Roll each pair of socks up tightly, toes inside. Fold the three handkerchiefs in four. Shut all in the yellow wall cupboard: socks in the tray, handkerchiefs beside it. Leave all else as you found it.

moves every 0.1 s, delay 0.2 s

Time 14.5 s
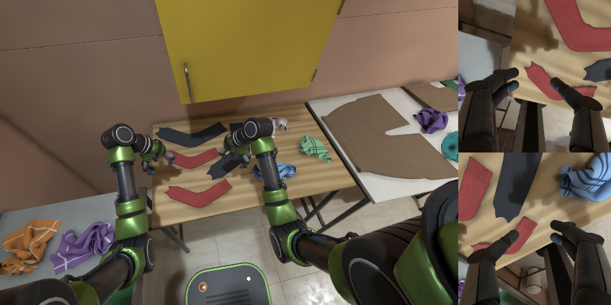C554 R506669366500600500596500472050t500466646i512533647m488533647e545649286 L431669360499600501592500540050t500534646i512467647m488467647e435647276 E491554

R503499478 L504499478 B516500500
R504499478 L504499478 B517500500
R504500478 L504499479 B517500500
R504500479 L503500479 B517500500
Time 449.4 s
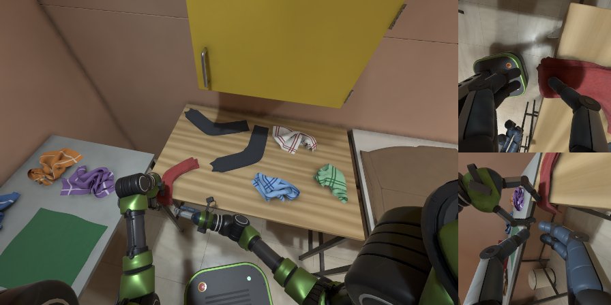C555 R453694312412528539539588526014t500484646i512515647m488516646e563658239 L427699327499600491515509598044t500531645i512470647m488470647e444659232 E491554

hold
hold
hold
hold
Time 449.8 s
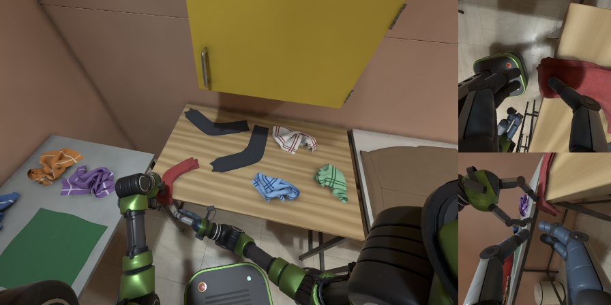C555 R451700311412514546529592527014t500484646i512515647m488516646e559659244 L427699327499600491515509598044t500531645i512470647m488470647e445659232 E491554

hold
hold
R500500499
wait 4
L500501499
R500499499
L501501500
L502501502
L502501505
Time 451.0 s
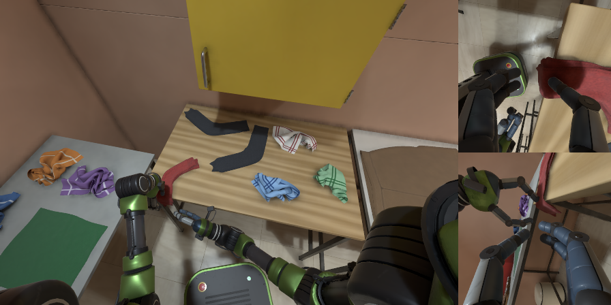C555 R451700311412514546529592528014t500484646i512515647m488516646e559659244 L427700327499600491515509598044t500531645i512470647m488470647e445659232 E491554

L502501506500501500500
L502501506
L502501506500502500500
L503501506
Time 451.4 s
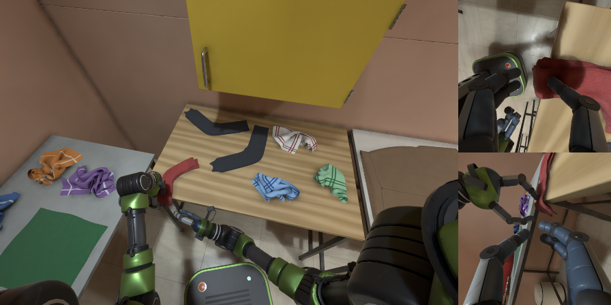C555 R451700311412514546529592528014t500484646i512515647m488516646e559659244 L428700329499600491516509598043t500530645i512470647m488470647e444659233 E491554

L503501507
L503502507499501500500t500503501
L502502507
L502501506499502500500
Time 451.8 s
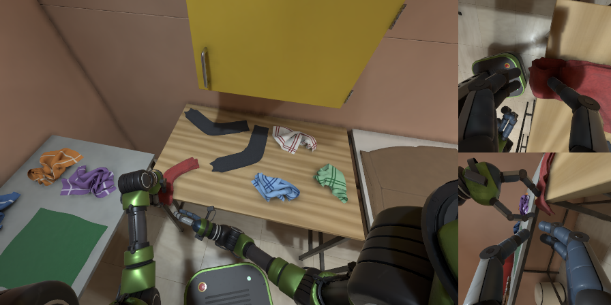C555 R451700311412514546529592528014t500484646i512515647m488516646e559659244 L428700331498600492517508598043t500530645i512470647m488470647e444659235 E491554

L502502506t500504501
L502502506t500505501
L503502507500501500500
L503502507t500505501
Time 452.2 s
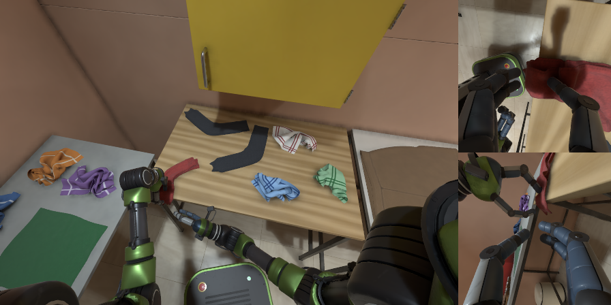C555 R451700311412514546529592528014t500484646i512515647m488516646e559659245 L429700333498600491519509598042t500529645i512470647m488470647e443659238 E491554

L503502506500501500500t500505501
L502501505t500506501
hold
hold
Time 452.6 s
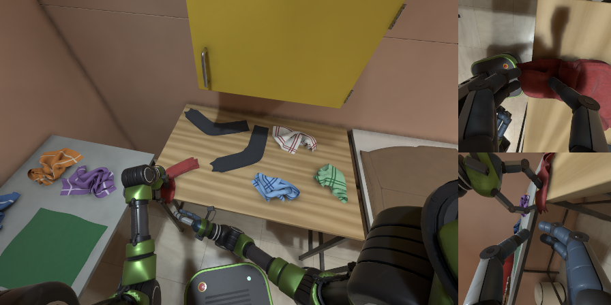C555 R451700311412514546529592528014t500484646i512515647m488516646e559659245 L430700336498600492520508598043t500530645i512470647m488470647e443659240 E491554

L501502500
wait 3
R499500500 L500502499t500503501
R497500500 L498502500 B499498500
R494500501 L494502501 B498495500
R492499502 L491502502 B496492500
